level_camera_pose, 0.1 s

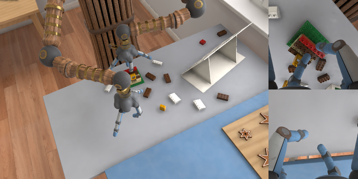R -129 1073 630, 0 100 0, 89 0 -46, 41, tips 0 -31 179, 144 0 159, 0 30 178, -146 0 158. L -138 1104 984, 0 100 0, -35 0 94, 26, tips 0 23 179, 145 0 159, 0 -23 180, -146 0 158. Base. Camera 1197, -8 81 59, 100 9 0
R468768407500600500589500454041t500500500i500500500m500500500r500500500 L466776496500600500465500594026t500500500i500500500m500500500r500500500 B500500500

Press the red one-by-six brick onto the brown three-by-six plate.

Ri503500498 L465775496500600500465500594025t500499500i502500498m500501499r500500501
